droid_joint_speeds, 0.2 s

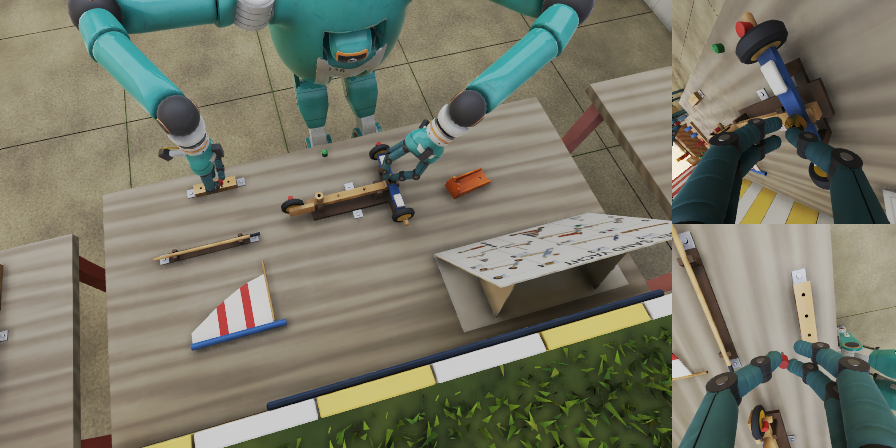R joints 100 107 -73 113 -76 84 39, 427 -416 913, -1 0 -100, -99 16 1, 8, tips 0 -11 145, 12 19 147, -12 10 148. L joints 119 59 -93 103 -63 43 117, 509 -6 890, 2 -58 -82, 51 71 -49, 3, tips 0 10 145, 12 -10 147, -12 -10 147. Torso joints 388. Base. Camera 940 -260 1715, -38 10 -92, 26 97 0

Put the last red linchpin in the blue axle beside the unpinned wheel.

[0.36, -0.57, 0.10, -0.09, -0.01, 0.40, -0.52, 1.00, 0.000, 0.000, 0.000, 0.000, 0.000, 0.000, 0.000, 0.000, 0.000, 0.00, 0.00, 0.00, 0.00, 0.00, 0.00, 0.00, 0.87, 0.000, 0.000, 0.000, 0.000, 0.000, 0.000, 0.000, 0.000, 0.000, 0.001, 0.000, 0.000, 0.00]
